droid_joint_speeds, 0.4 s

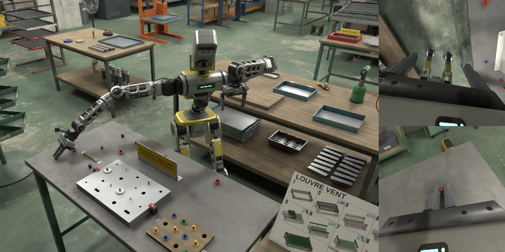R joints 101 104 -142 42 -63 14 5, 117 -908 24, 24 -70 -67, -94 -33 0, 12. L joints 124 18 -95 89 122 -97 71, 402 35 312, 0 0 -100, 0 -100 0, 110. Torso joints 405. Base. Camera 1734 -683 1051, -82 29 -50, 33 94 0

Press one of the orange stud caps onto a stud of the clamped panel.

[-0.83, 0.09, 0.84, 0.31, -0.31, 0.04, 0.35, 1.00, 0.00, 0.00, 0.00, 0.00, 0.00, 0.00, 0.00, 0.00, 0.000, 0.000, 0.000, 0.000]
